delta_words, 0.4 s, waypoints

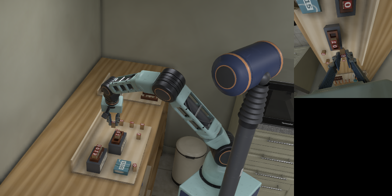R -102 935 1252, 1 93 36, -100 0 5, 21. Camera 1091, 4 53 85, 100 -7 0

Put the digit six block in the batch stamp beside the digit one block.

R right 13 down 3 near 64 cw 9 close 10
